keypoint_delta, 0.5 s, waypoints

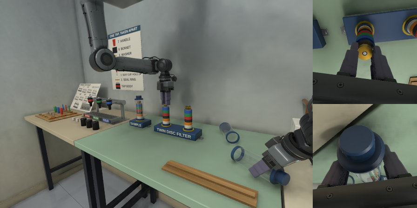R 323 306 429, -21 82 53, -93 0 -37, 60. L 47 160 848, 0 100 0, 58 0 -81, 26. Base. Camera 1130, -1 19 98, 100 4 0

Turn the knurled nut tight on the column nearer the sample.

R500500499490501497508500504 L500500500451500483548500514 B500500500
